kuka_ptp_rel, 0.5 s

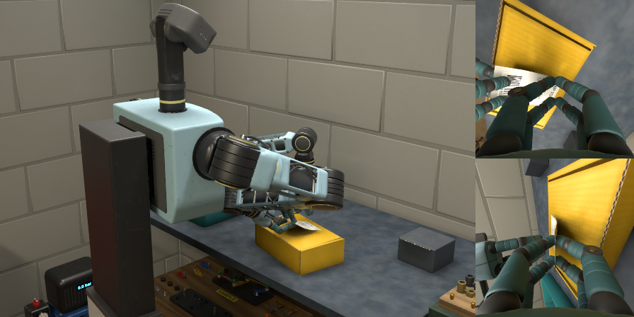R joints 68 6 -114 108 4 -101 -65, 437 36 970, 88 -1 -48, -48 1 -88, 0, tips 18 -4 131, 19 7 131, -19 6 130, -19 -5 131. L joints 56 14 -58 78 51 -102 -108, 519 62 974, 2 0 -100, 93 36 2, 0, tips 19 7 131, 19 -6 131, -19 -6 131, -19 7 131. Torso joints 799. Base. Camera -580 -1222 1669, 53 79 -30, 83 -56 -1

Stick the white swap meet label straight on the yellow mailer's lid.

R: PTP_REL {A1 -0.06, A2 0.26, A3 0.09, A4 0.09, A5 0.24, A6 0.27, A7 -0.05}
L: PTP_REL {A1 -1.87, A2 -1.95, A3 -1.98, A4 -3.67, A5 -1.93, A6 4.08, A7 -0.32}
L: SET_middle({middle_x 0.0, middle_y -1.0, middle_z -0.2})
L: SET_ring({ring_x 0.0, ring_y 1.3, ring_z -0.4})
